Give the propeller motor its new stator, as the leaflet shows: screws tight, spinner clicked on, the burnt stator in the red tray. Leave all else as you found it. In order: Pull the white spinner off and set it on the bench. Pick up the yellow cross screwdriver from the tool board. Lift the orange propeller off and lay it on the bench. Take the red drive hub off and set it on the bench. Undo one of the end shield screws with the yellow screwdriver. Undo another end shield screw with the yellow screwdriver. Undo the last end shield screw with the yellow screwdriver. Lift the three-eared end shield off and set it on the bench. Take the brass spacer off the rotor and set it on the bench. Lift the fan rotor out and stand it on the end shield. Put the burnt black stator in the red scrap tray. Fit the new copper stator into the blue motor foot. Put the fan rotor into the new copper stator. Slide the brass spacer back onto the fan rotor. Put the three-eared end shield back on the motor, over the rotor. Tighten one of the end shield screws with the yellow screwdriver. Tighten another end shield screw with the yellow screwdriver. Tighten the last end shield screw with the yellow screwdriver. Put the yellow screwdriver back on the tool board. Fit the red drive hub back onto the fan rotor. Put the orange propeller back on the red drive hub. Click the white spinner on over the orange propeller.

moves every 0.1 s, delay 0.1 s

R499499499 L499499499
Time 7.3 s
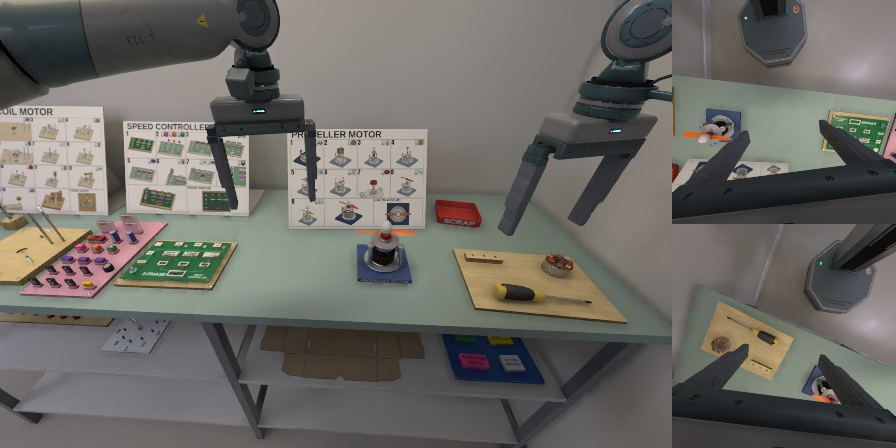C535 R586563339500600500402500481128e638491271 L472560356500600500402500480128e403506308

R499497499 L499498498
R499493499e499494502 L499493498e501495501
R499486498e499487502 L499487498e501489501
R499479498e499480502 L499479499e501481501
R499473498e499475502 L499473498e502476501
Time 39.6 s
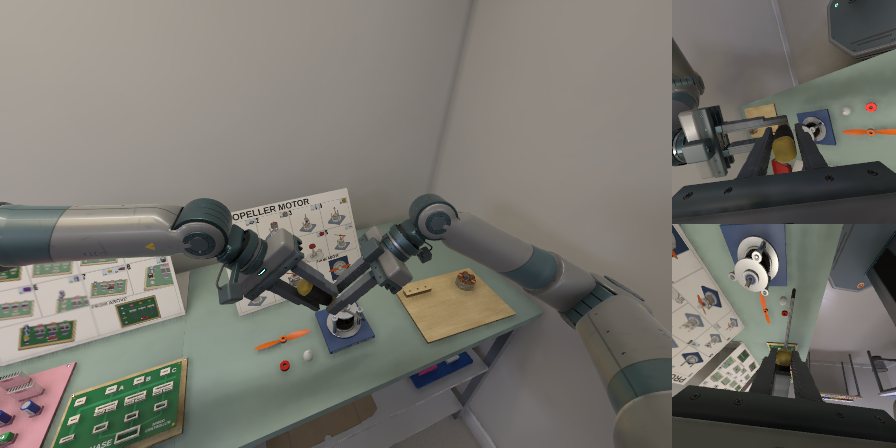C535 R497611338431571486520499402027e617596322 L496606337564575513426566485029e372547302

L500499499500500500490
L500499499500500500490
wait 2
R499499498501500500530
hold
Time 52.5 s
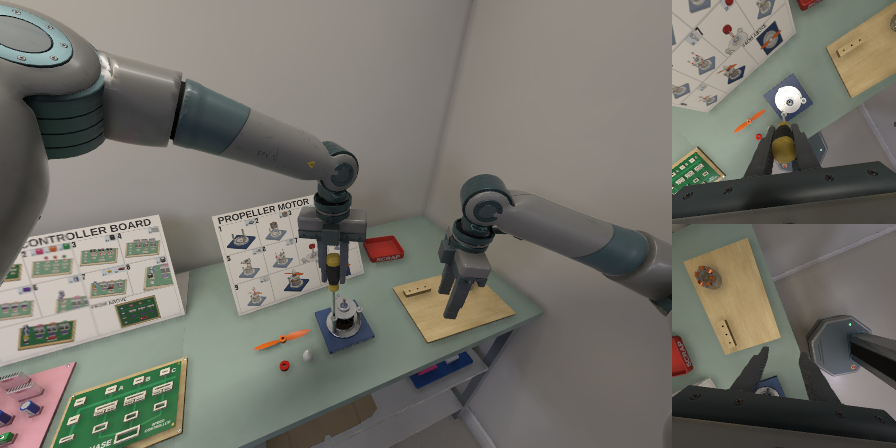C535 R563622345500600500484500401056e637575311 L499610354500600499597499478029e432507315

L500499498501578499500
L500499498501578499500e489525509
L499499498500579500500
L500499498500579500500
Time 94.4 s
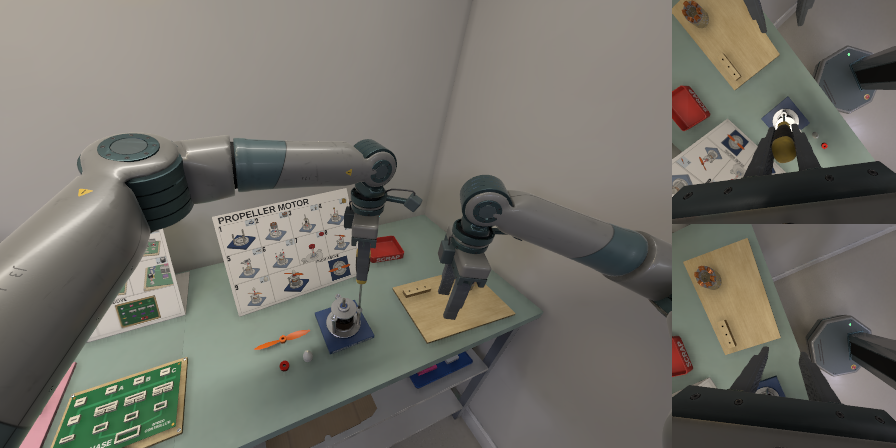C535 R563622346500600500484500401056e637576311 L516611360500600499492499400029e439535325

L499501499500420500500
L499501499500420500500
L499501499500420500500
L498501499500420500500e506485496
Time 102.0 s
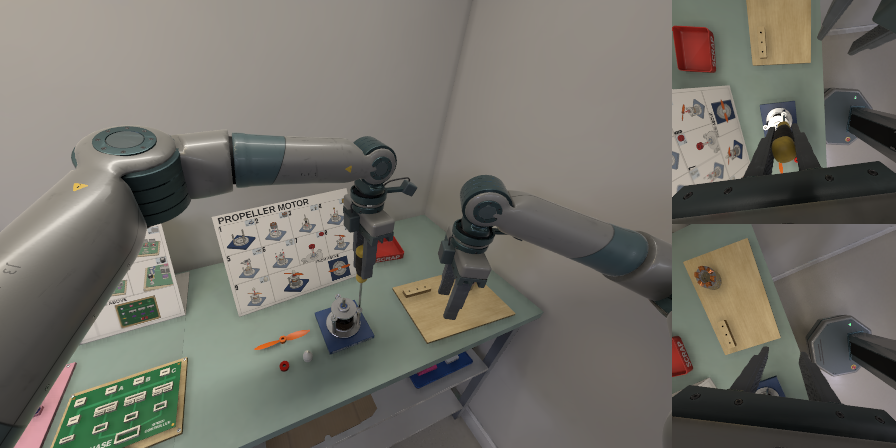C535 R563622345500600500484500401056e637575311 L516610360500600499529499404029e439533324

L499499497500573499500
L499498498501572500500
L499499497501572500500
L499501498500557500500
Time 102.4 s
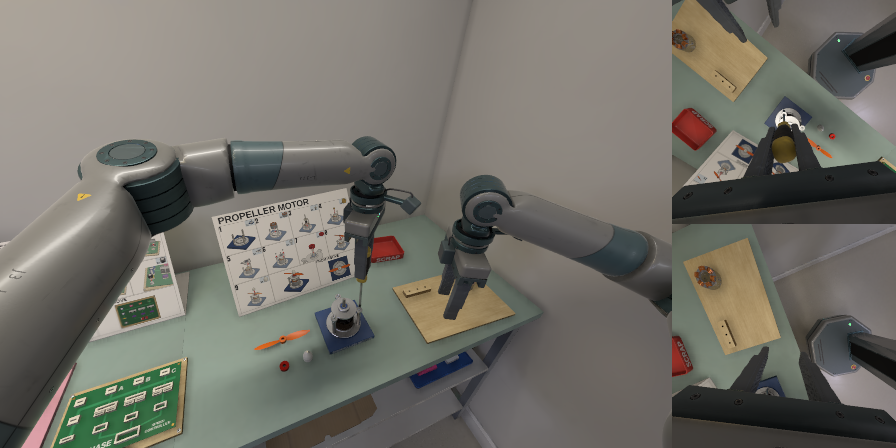C535 R563622345500600500484500401056e637575311 L516610360500600499451500413029e438537325

L499505498500535500500
L499505498
hold
hold
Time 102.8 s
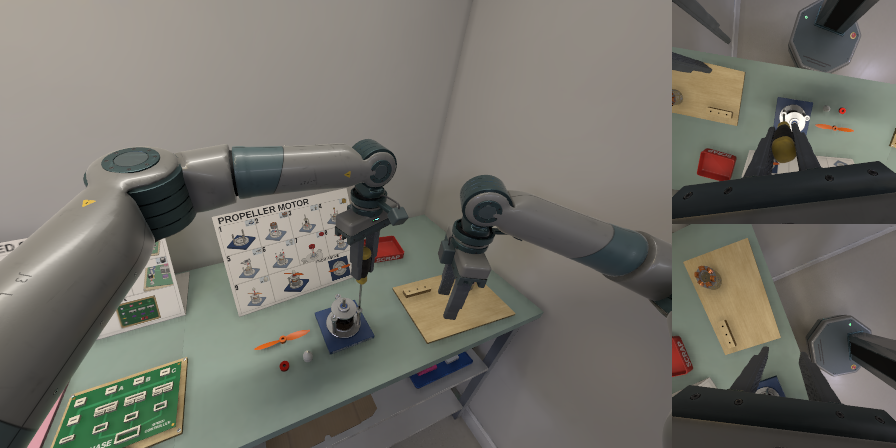C535 R563622345500600500484500401056e637576311 L516611360500600500421500439029e438540326

hold
L500501499500477500500e503497499
L500501499500453500500
L500501499500434500500
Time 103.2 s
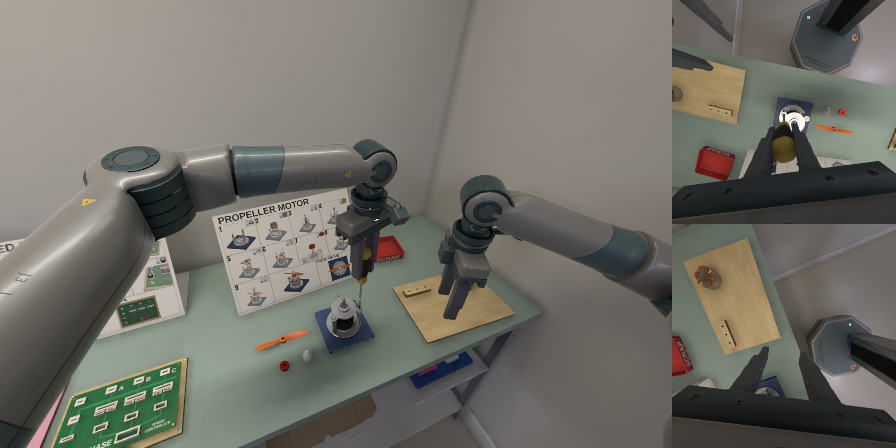C535 R563622345500600500484500401056e637575311 L516611360500600500428500431029e438539326

L500501499500426499500
L499501500500423499500
L499501500500422499500
L499501500500422500500e502489497
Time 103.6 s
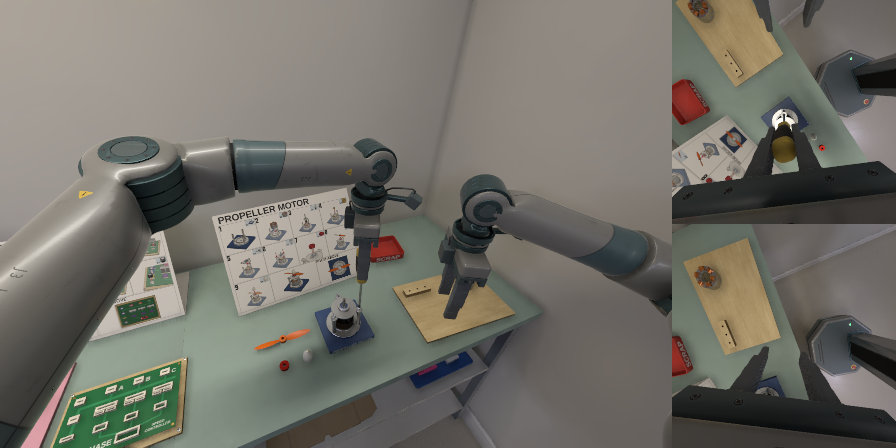C535 R563622346500600500484500401056e637575311 L516611360500600499498499400029e439536325

L499501499500423500500
L499501499500423500500
L499501499500423500500
L498501499500422500500
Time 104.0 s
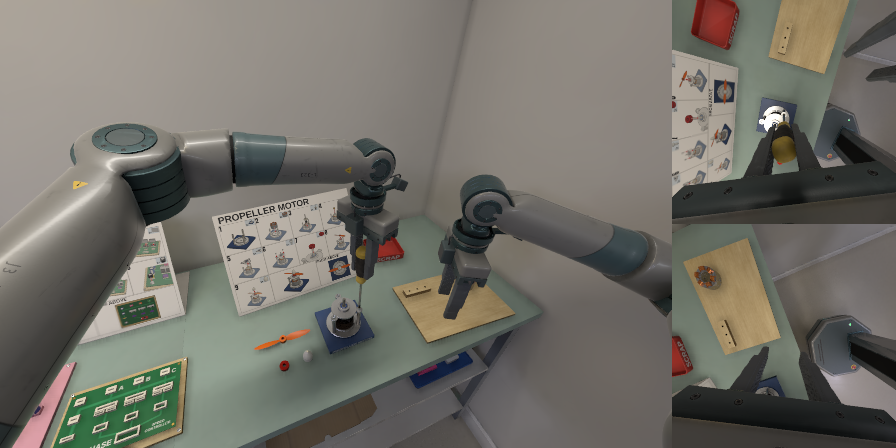C535 R563622346500600500484500401056e637575311 L516611361500600499574499432029e439532324

L498501499500422500500
L498501498500422500500
L499501498500422501500e508484495
L499501498500422501500
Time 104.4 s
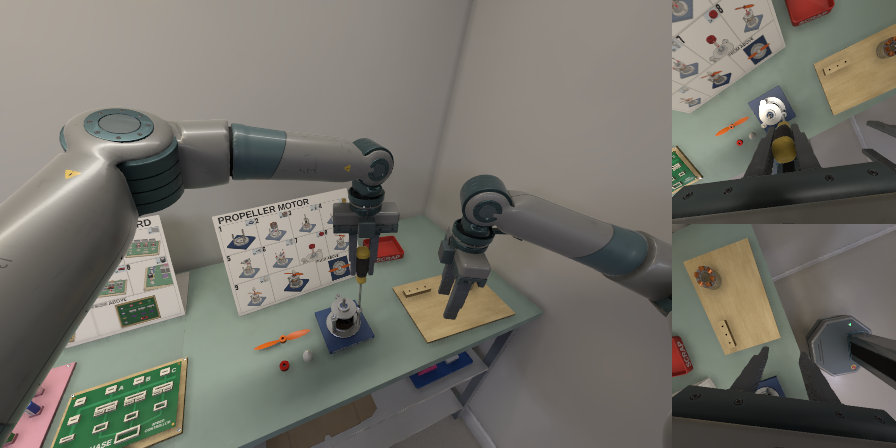C535 R563622346500600500484500401056e637575311 L516611361501600499599499511029e440528323

L499501497500421501500
L499501497500420501500
L498501497500419501500
L498500497500424500500
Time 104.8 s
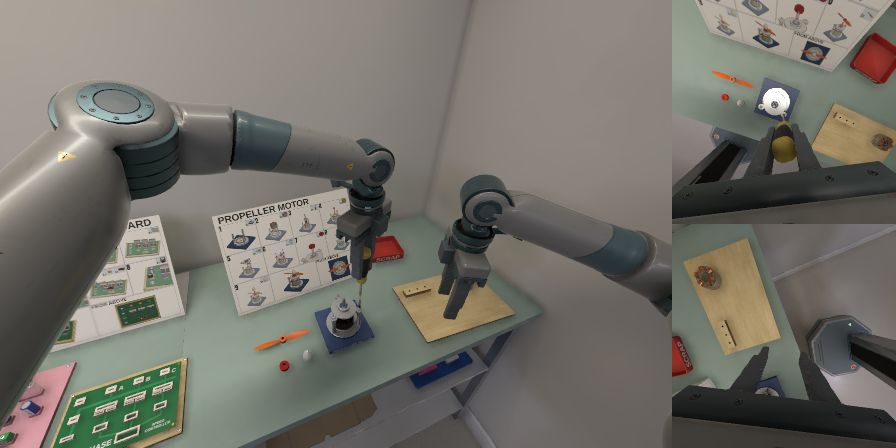C535 R563622346500600500484500401056e637575311 L516611361501600500556500583029e442521321

L499497498500438500500
L499495498500456500500
L499494498500474500500
L499495498500488500500
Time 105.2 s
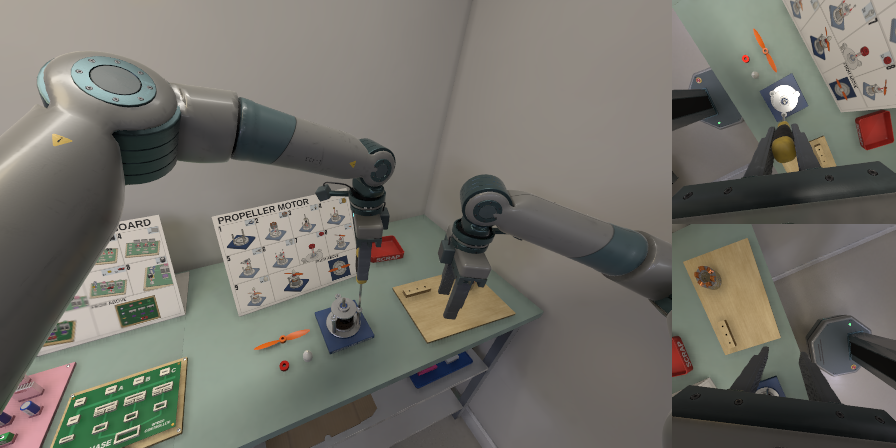C535 R563622345500600500484499401056e637575311 L515610360500600500495500600029e445516319

hold
hold
L499499499
L499499499500502500500
L499495499500520500500
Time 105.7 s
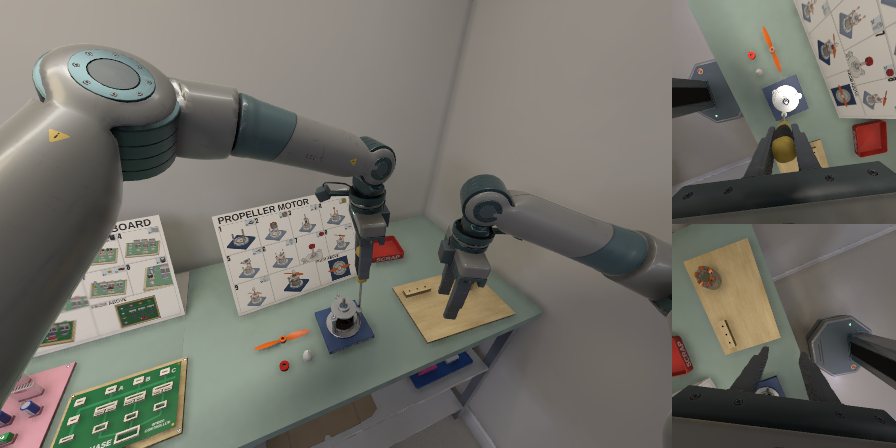C535 R563622345500600500484500401056e637575311 L515610360500600500488500599029e445514318

L499490500500543500500
L494490503500561500500
L488493509500569500500
L483497512500571500500
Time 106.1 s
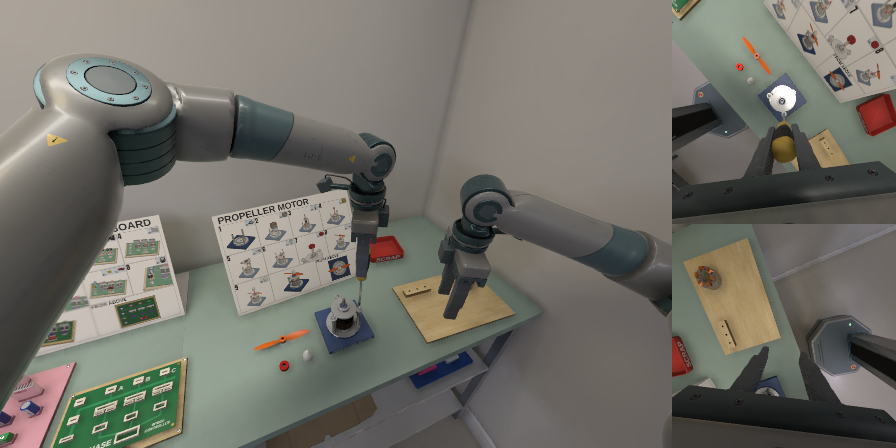C535 R563622345500600500484500401056e637575311 L515608360500600500524500597029e443517319

L480499515500571499500
L480499515500571499500
L480499515501571499500
L480499514501571500500
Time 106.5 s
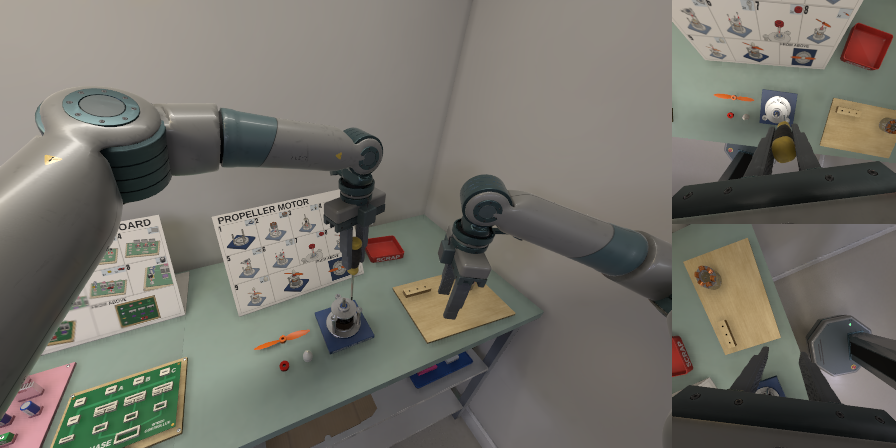C535 R563622345500600500484500401056e637575311 L510607365500600499586500552029e437524322

L480499514501572500500
L481499514501572500500
L487499509500574500500
L493499505500575500500
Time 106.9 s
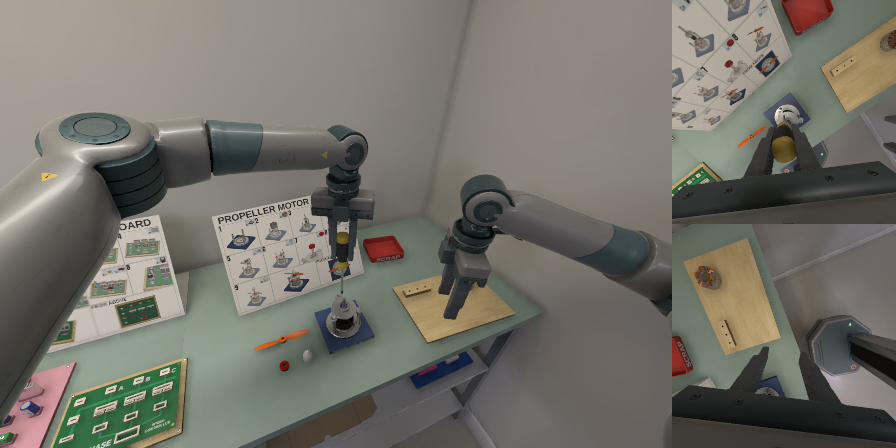C535 R563622345500600500484500401056e637575311 L504607370500600500597499475029e433530323

L497499500500576500500
L499499499500577499500
L499500498500577499500
L499500498500578499500
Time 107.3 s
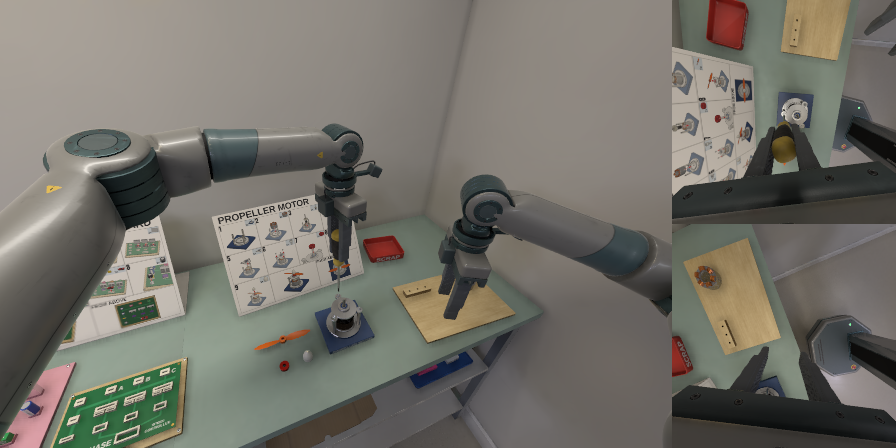C535 R563622345500600500484500401056e637575311 L502607372500600499546499411029e431534324

L499500498501578500500
L500499497501578500500
L500499497500577500500
L499499497500577500500
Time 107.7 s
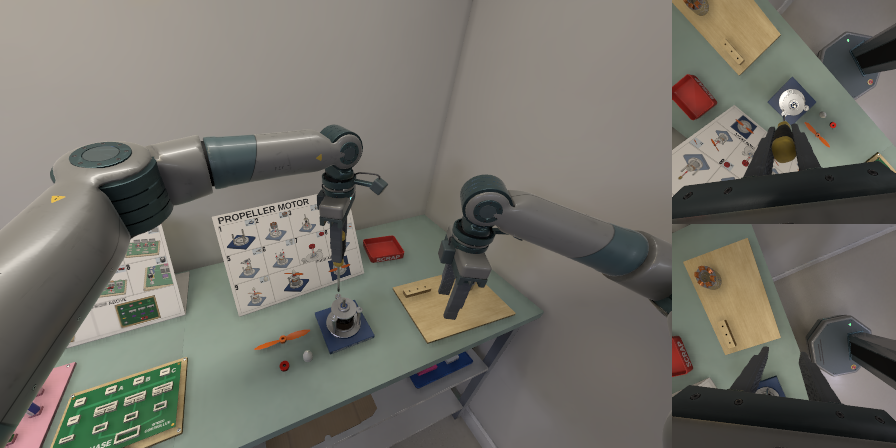C535 R563622345500600500484500401056e637575311 L502608372500600500463500407029e430538325

L499500497500577500500e502506501
L498500498500578500500
L498499498500578500500
L498499498500578500500
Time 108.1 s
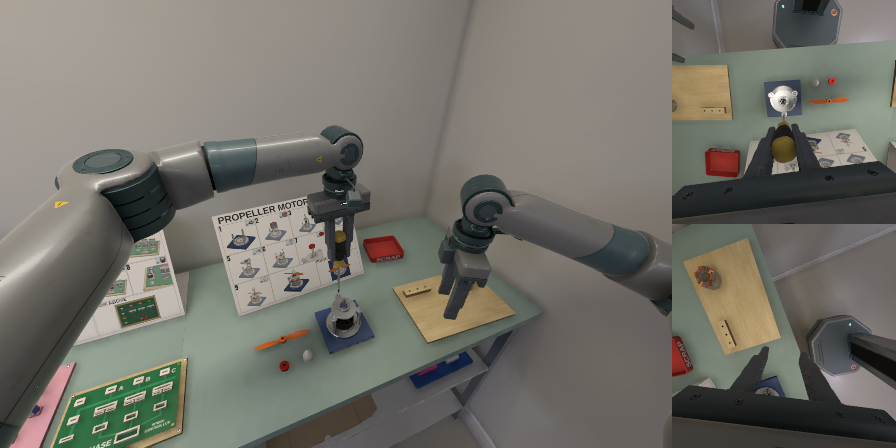C535 R563622345500600500484500401056e637575311 L502608371500600500405500467029e430540325

L498499498500577500500
L498499499501573500500
L499499499501554500500
hold
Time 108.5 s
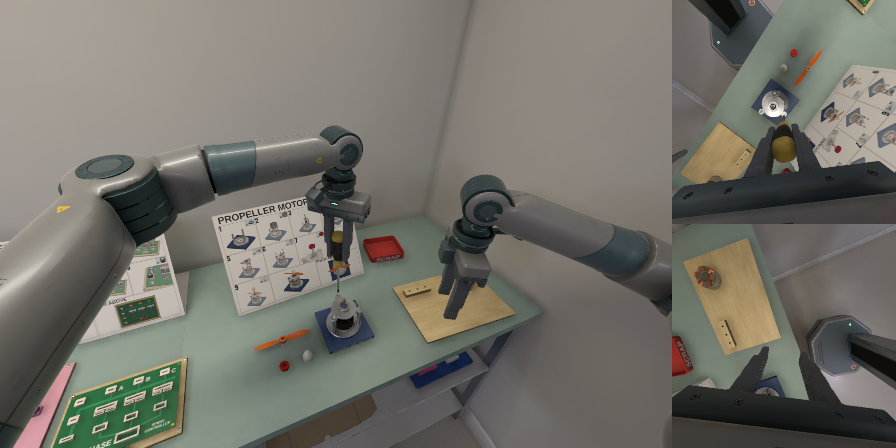C535 R563622345500600500484500401056e637575311 L502608371500600500413500550029e430542326

L499499498500513500500
hold
hold
hold
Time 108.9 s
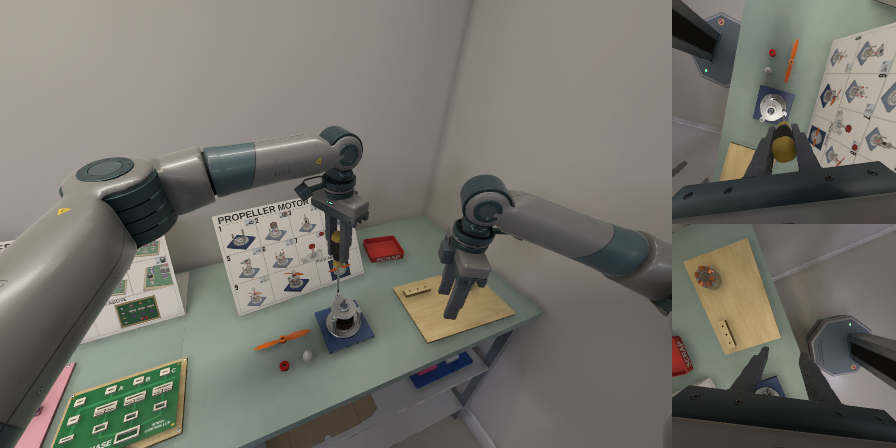C535 R563622345500600500484500401056e637575311 L502608371500600500430500571029e430543326

hold
L499503499500507500500
L499507499500512500500
L499510499500512500500
L499510499
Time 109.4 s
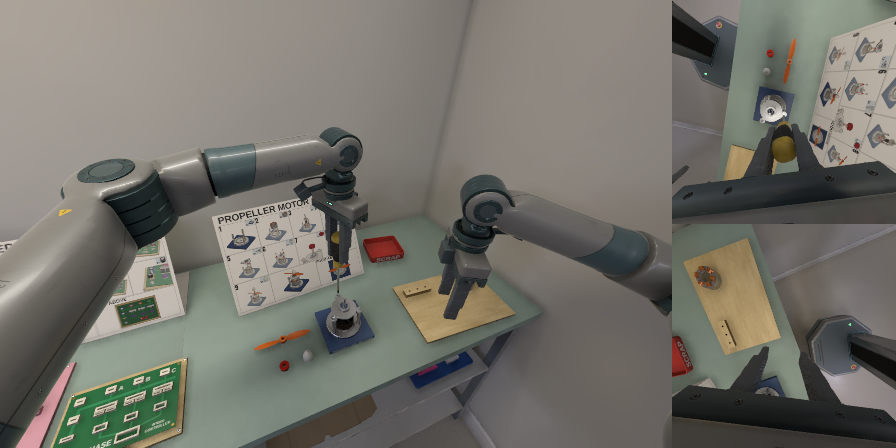C535 R563622345500600500484500401056e637575311 L502609371500600500434500575029e430544326

L500507498
hold
L499502498
hold
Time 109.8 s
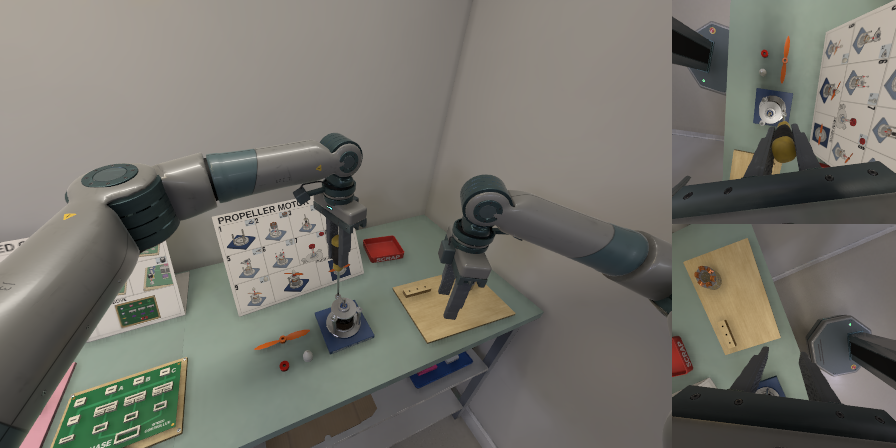C535 R563622345500600500484500401056e637575311 L502611371500600500439500579029e430545326

hold
L499502498500477500500
L500502498500454500500
L500502498500436500500
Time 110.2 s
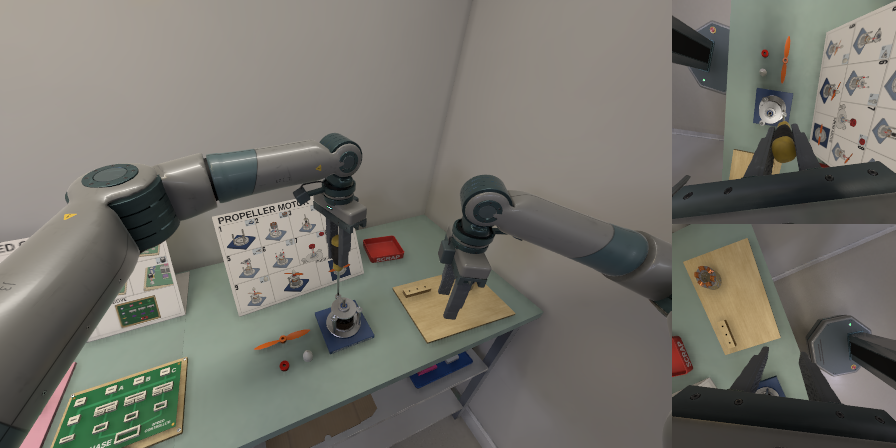C535 R563622346500600500484500401056e637575311 L502611371500600500435500576029e430545326

L500502498500429500500
L500502498500426499500
L500502499500425499500e503495500
L500502499500425499500
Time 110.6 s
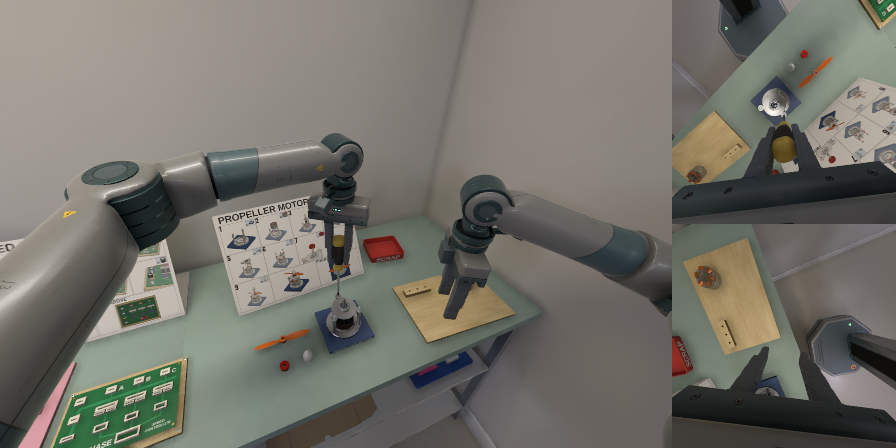C535 R563622346500600500484500401056e637575311 L502611371499600500401499514029e430544326

L500502499500425499500
L500501499500425500500
L500501499500425499500
L500501499500425499500
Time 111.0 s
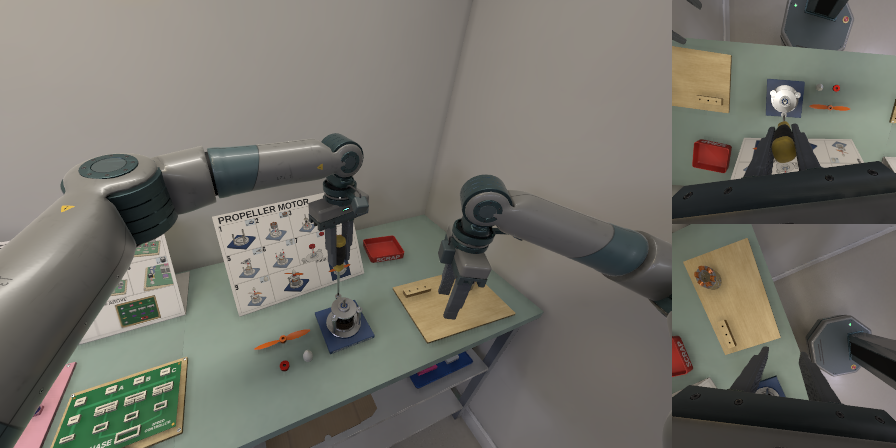C535 R563622346500600500484500401056e637575311 L502611371499600500423499436029e431541326

L499501499500426499500
L499501500500426499500
L499501500500426499500
L499501499500425500500
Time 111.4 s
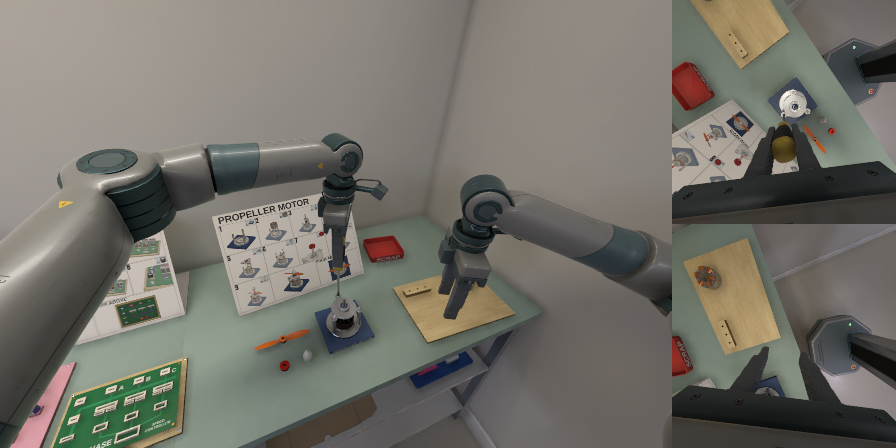C535 R563622346500600500484500401056e637575311 L502611372500600499494499400029e431540325

L499501499500425500500
L499501499501425500500e503491499
L499501499501426500500
L499501499501426500500
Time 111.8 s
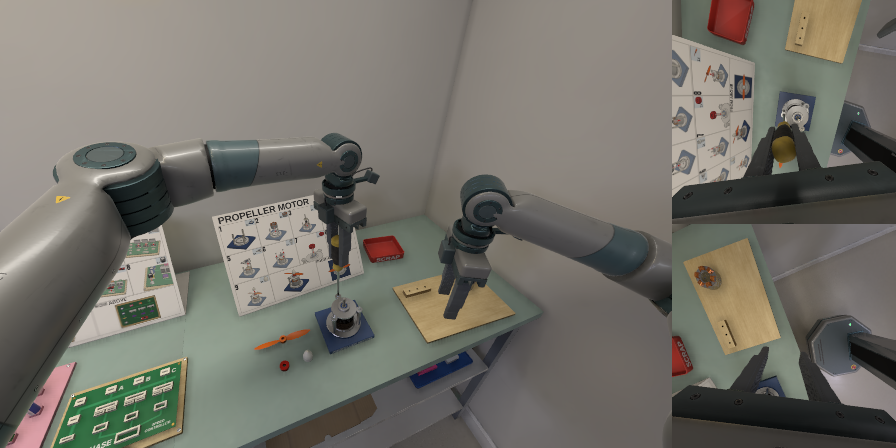C535 R563622346500600500484500401056e637575311 L502611372500600499569499428029e431537325

L498501499500425500500
L498501499500425500500
L498501498500425500500
L499501498500425500500
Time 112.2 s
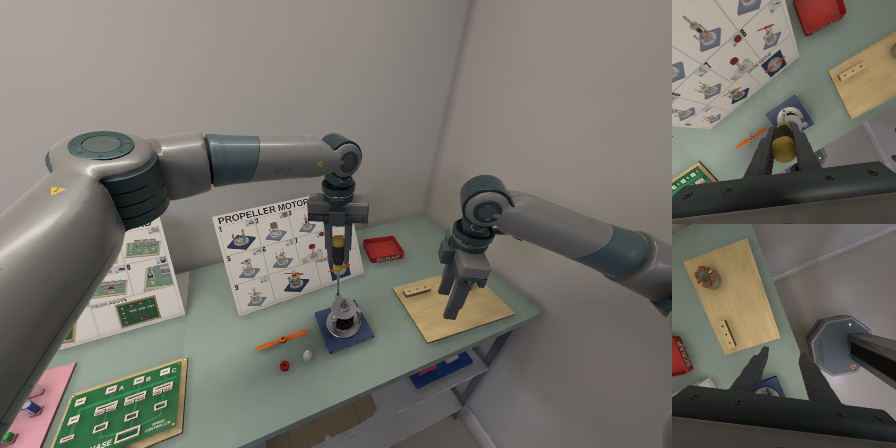C535 R563622346500600500484500401056e637576311 L502612372500600500600500502029e431534325

L499500498500429500500e507488498
L499498498500448500500
L499495498500475500500
L499494498500512500500
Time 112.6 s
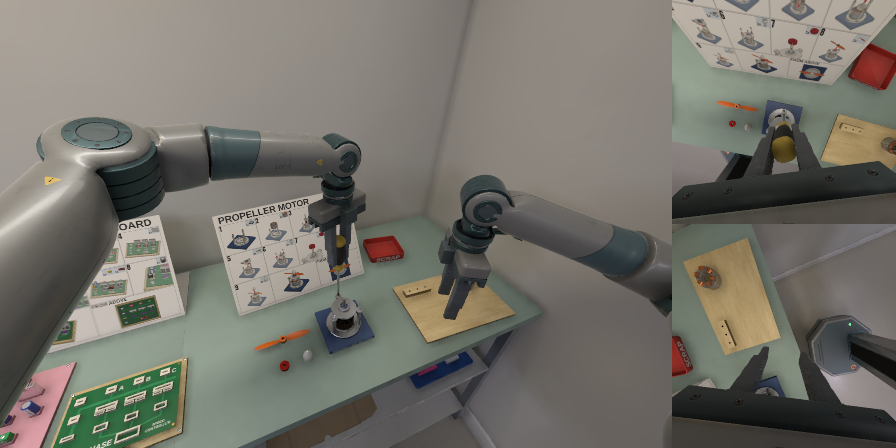C535 R563622346500600500484500401056e637575311 L502611372500600500571500570029e432530324

L499494499500544500500
L499496499500565500500
L499498499501574500500
L500499499501577499500
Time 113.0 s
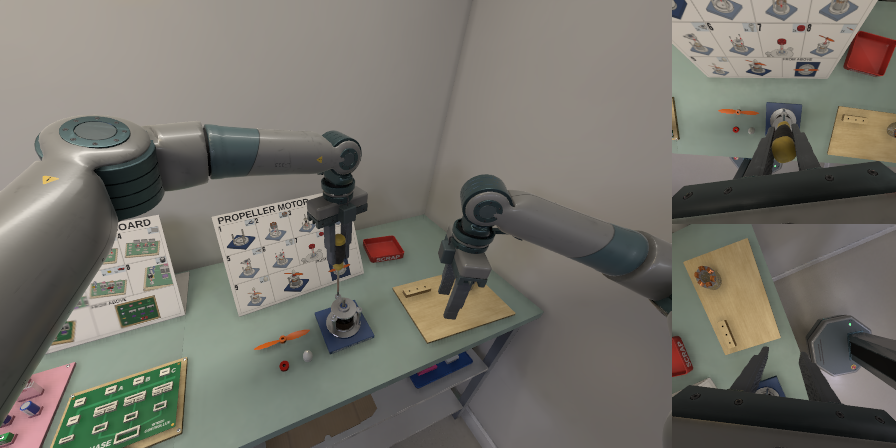C535 R563622345500600500484500401056e637575311 L502610372500600500589500546029e432530324

L500499499500578499500
L500499499500577500500
L500499499500576500500
L500499498501575500500
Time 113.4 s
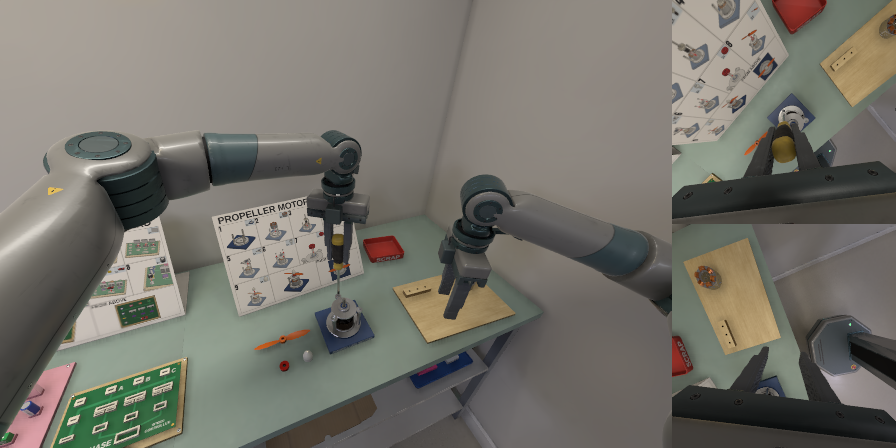C535 R563622345500600500484500401056e637575311 L502610372500600500593499463029e431535324

L500499498501575500500
L499499498500575500500
L499498498500575500500
L499498498500575500500
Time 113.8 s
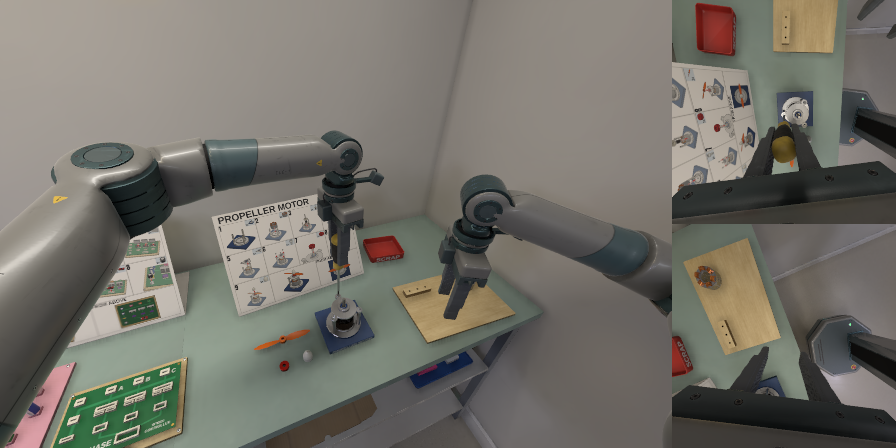C535 R563622345500600500484500401056e637575311 L502610372500600500535500406029e430538325

L500499497500575500500
L499499497500575500500
L499499498500575500500e503506501
L499499498500575500500
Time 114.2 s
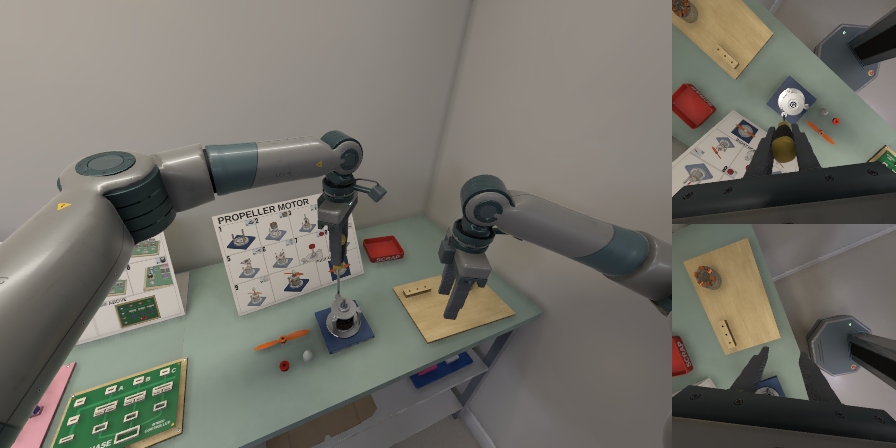C535 R563622345500600500484500401056e637575311 L502610371500600500455500411029e430541325

L499499498500575500500
L499499498500575500500
L499499498500575500500
L498499498500575500500
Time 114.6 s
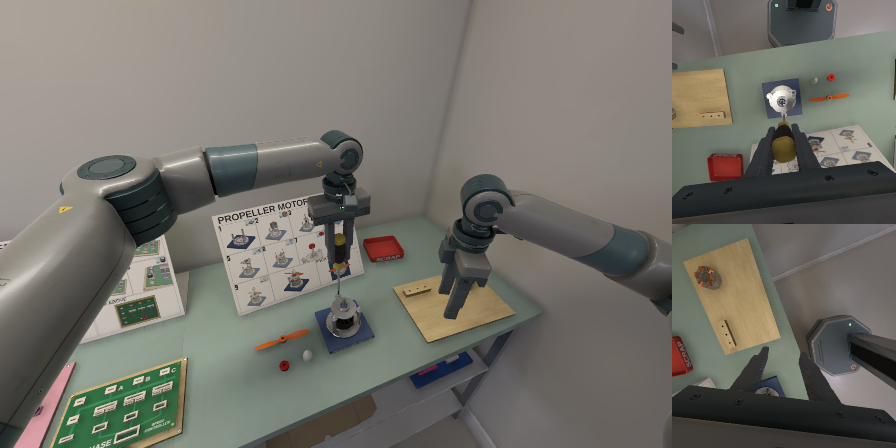C535 R563621345500600500484500401056e637575311 L502610371500600500404500474029e430542326

L498499498500575500500
L498499498500568500500
L499502499501547500500
L499505499501526500500
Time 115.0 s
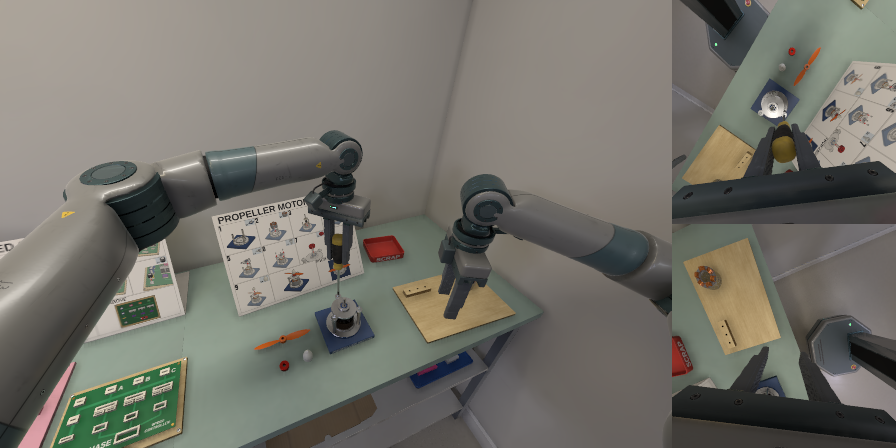C535 R563621345500600500484500401056e637575311 L502610371500600500415500552029e430544326

hold
hold
L499501498
hold
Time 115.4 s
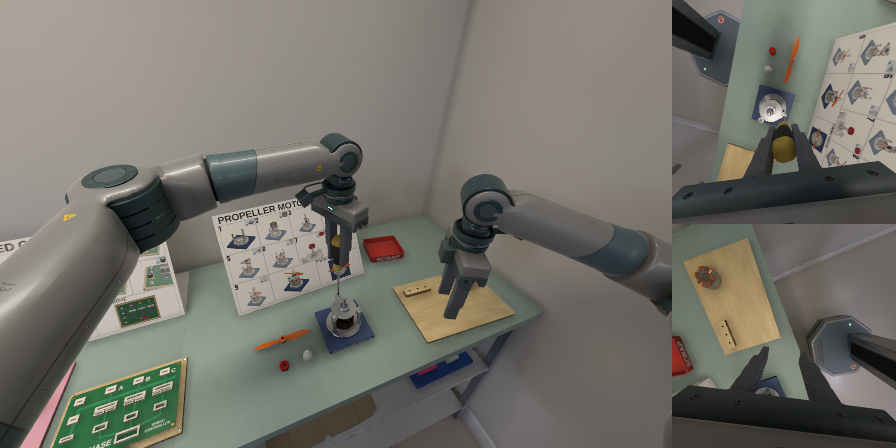C535 R563621345500600500484500401056e637575311 L502611371500600500429500570029e429545326

hold
L500501498500477500500
L500501498500453500500
L500501498500435500500
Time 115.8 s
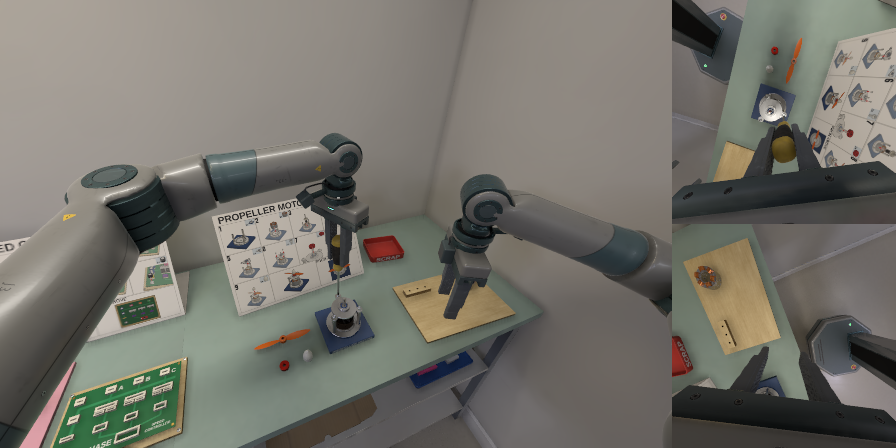C535 R563622345500600500484500401056e637575311 L502611371500600500422499562029e429545326

L500501499499428500500e505497500
L500501499499425499500
L500501499500424499500
L500501499500424500500
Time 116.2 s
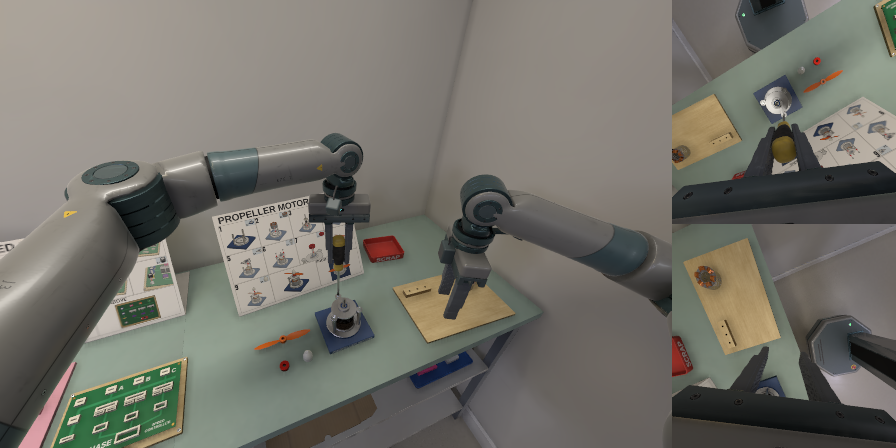C535 R563622346500600500484500401056e637576311 L502611371500600500401500489029e430544326

L500501499500424500500
L500501499500424500500
L500501499500424499500
L499501499500424499500e500494499
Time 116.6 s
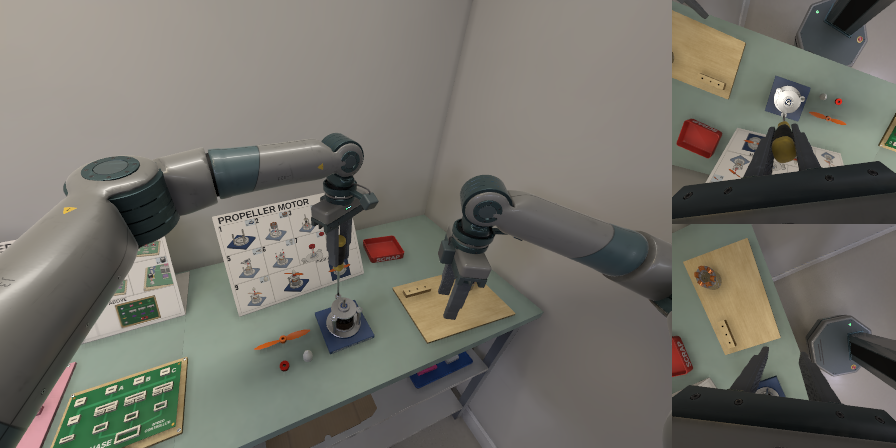C535 R563622345500600500484500401056e637575311 L502611372499600499441499419029e431542326

L499501499500424499500
L499501499500424499500
L499501499500424500500
L499501499500424500500
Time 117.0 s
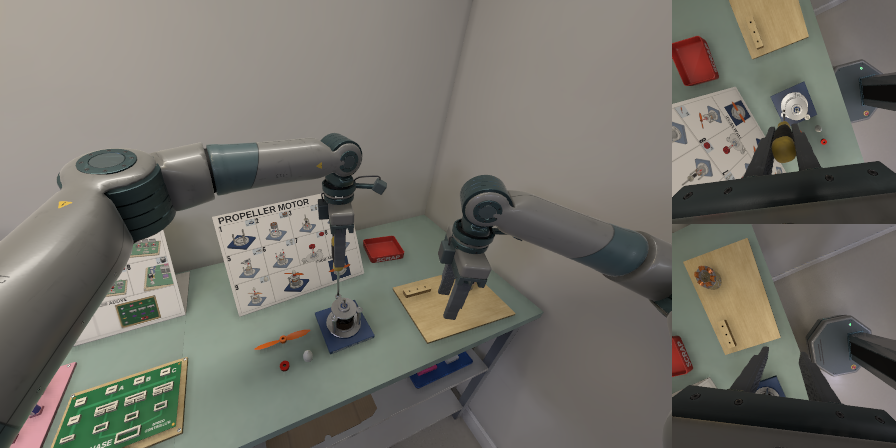C535 R563622346500600500484500401056e637576311 L502611372500600499520499402029e431540326

L499501499500424500500
L499501499501424500500
L499501499501423500500
L499501499501423500500
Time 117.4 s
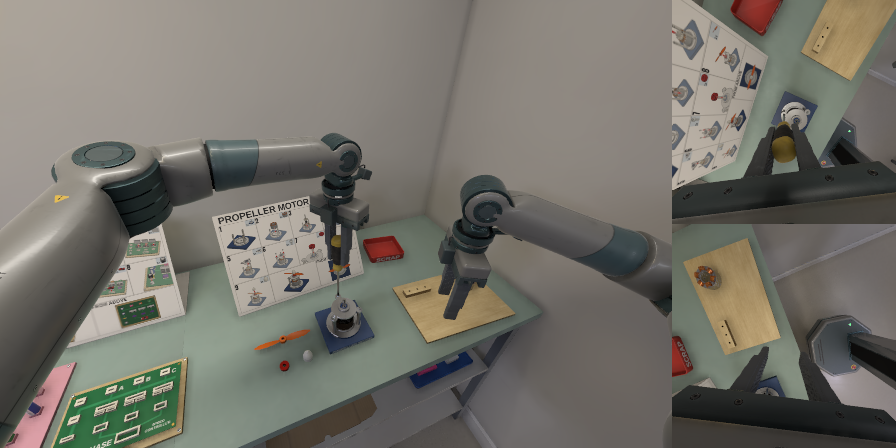C535 R563622346500600500484500401056e637576311 L502611372500600500586499448029e431537325

L499501499500422500500e504490498
L498501499500422500500
L498501498500421500500
L499500498500426500500
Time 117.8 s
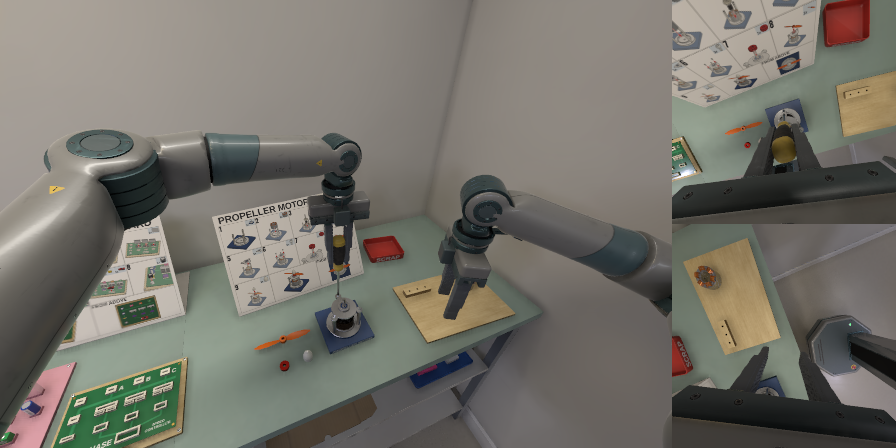C535 R563622346500600500484500401056e637576311 L502611372500600500595500530029e431534324

L499497498500447500500
L499495498500475500500
L499494499500514500500
L499494499500545500500
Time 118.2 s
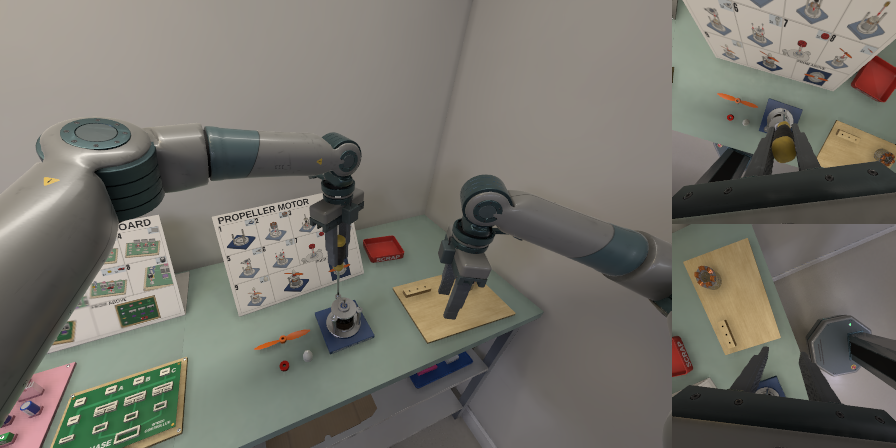C535 R563622345500600499484499401056e637575311 L502611371500600500567500574029e432530323

L499496499500566500500
L499498499501574500500
L499499499501576500500
L500499499500576499500
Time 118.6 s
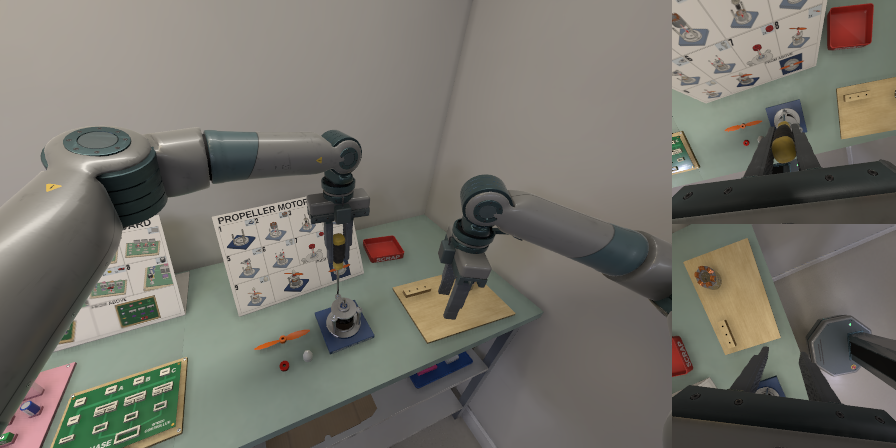C535 R563622345500600500484500401056e637575311 L502610372500600500599500515029e431533324

L500499498500575500500
L501499498500575499500
L500499498500575500500
L500499498500575500500
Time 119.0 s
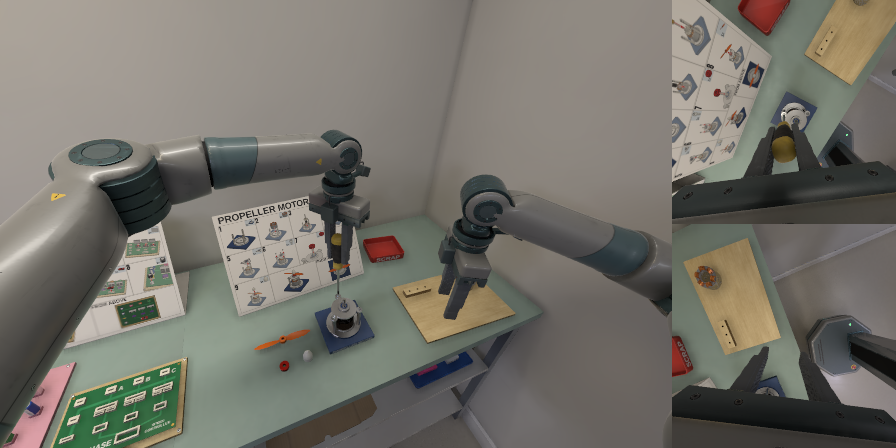C535 R563622345500600500484500401056e637575311 L502610372500600500577500436029e430537325

L499499498500575500500
L500499498500575500500e503507501
L499499498500575499500
L499499498500575499500
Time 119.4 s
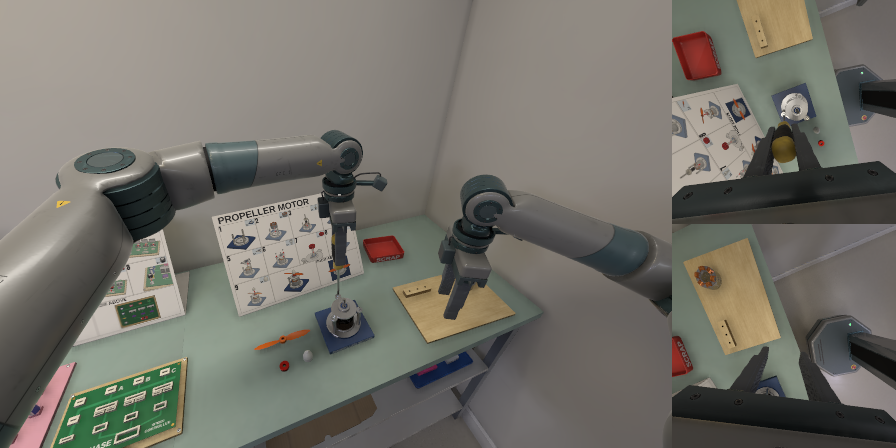C535 R563622345500600500484500401056e637575311 L502610371500600499505499400029e430540325

L499499498500575500500
L499498498501575500500
L499498498500575500500
L499499498500575500500
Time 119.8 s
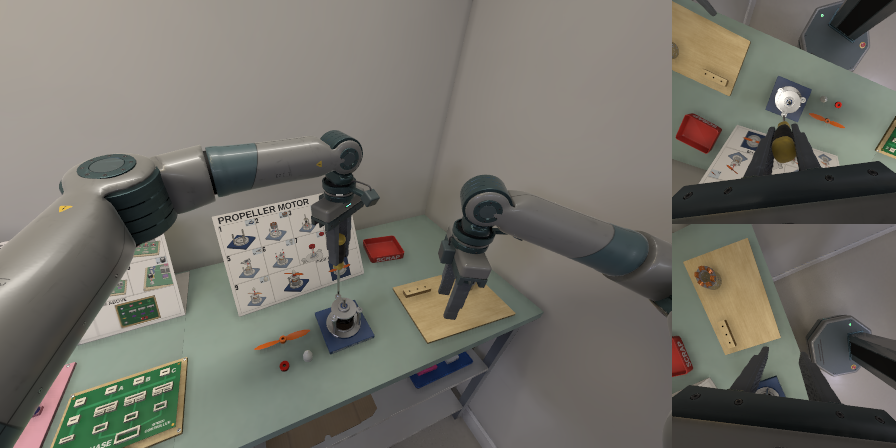C535 R563622345500600500484500401056e637575311 L502610371500600500429500429029e430542325

L499499498500575500500
L499499498500575500500
L498499498500575500500
L498498498501575500500
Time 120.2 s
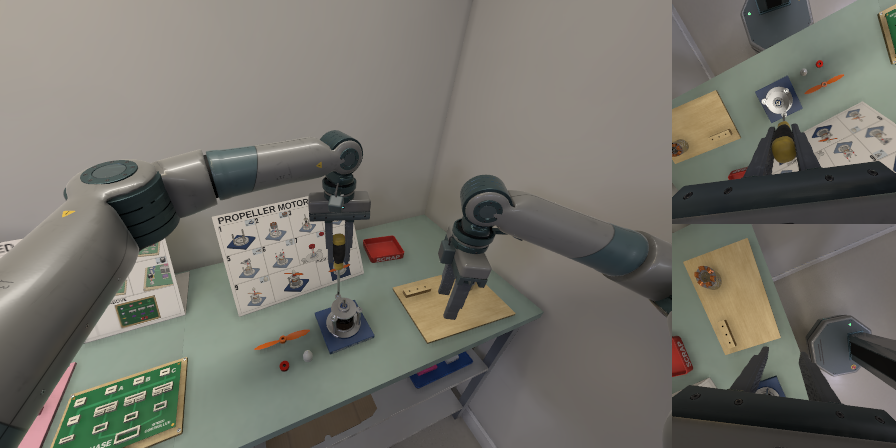C535 R563622345500600500484500401056e637575311 L502610371500600499400500505029e430544326

L498500498501568500500
L499503498500547500500
L499505498500526500500
hold
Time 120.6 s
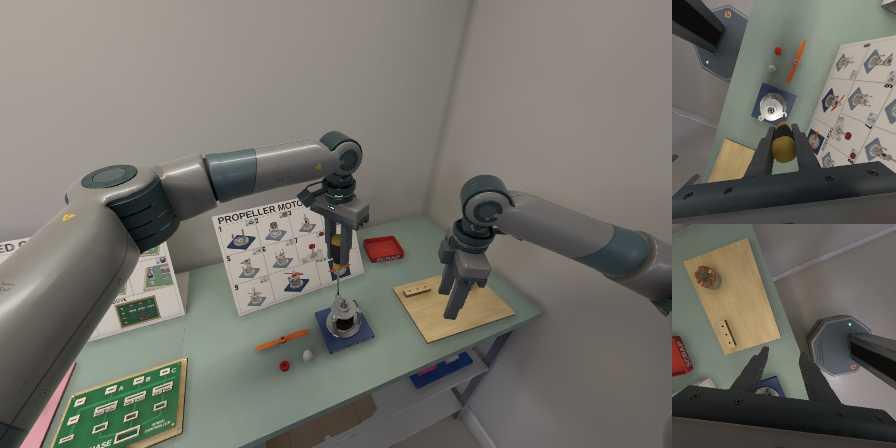C535 R563622345500600500484500401056e637575311 L502611371500600500425500566029e429545326

L499502498
hold
hold
L500501499500477500500
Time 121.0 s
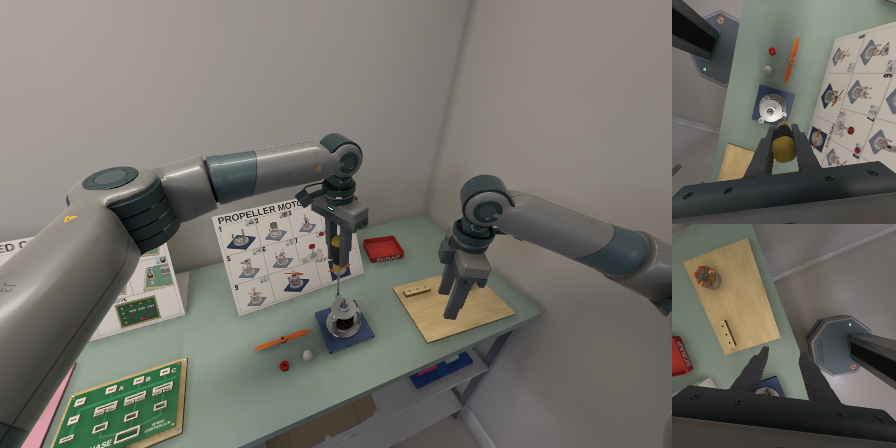C535 R563622345500600500484500401056e637575311 L502611371500600500429500570029e429546326

L500501499500453500500
L500501499500435500500e505495500
L500501499500428500500
L500501499500425499500
